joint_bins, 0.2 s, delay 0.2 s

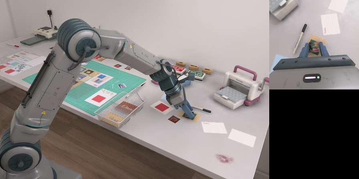R joints 42 29 12 99 -53 34 -103, 540 -403 18, 21 -56 -81, -94 -35 0, 35. Torso joints 159. Camera -273 -547 602, 77 37 -52, 44 -90 1

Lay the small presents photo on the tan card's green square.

129 128 129 127 130 129 126 112 128
